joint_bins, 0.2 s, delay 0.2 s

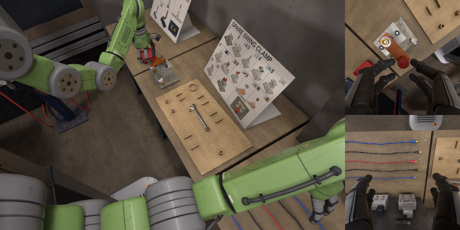R joints 14 10 70 35 115 153 11, 561 -319 270, 0 0 -100, 0 100 0, 126, tips 18 -74 147, 18 74 147, -18 74 147, -18 -74 147. L joints 36 22 14 78 118 150 130, 476 482 153, 0 0 -100, -67 -74 0, 32, tips 19 24 147, 18 -24 147, -18 -24 146, -18 23 146. Torso joints 810. Base. Camera 299 -316 817, 15 53 -83, 88 -46 -14

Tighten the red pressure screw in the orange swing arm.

128 128 128 128 128 128 128 255 128 128 128 128 128 128 128 128 128 128 128 128 128 129 126 130 127 129 142 40 128 126 128 128 130 128 128 130 128 128 126 128 128 128 128 128
